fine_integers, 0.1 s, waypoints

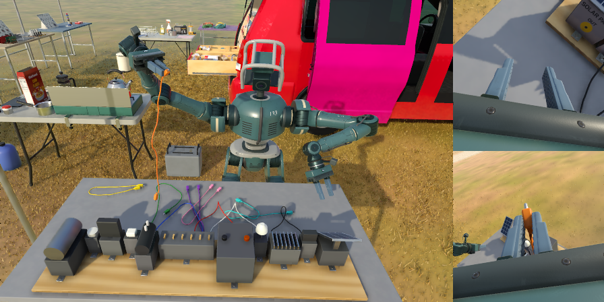R 496 -370 651, 68 70 -21, 72 -70 -1, 12. L 458 270 128, 55 31 -77, 49 -87 0, 42. Base. Camera 1370 -162 894, -85 0 -52, -2 100 2
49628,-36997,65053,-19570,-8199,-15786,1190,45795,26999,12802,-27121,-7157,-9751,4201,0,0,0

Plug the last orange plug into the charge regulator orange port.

49639,-36963,65068,-19562,-8242,-15743,0,45844,26906,12837,-27135,-7129,-9727,4201,-578,6104,2
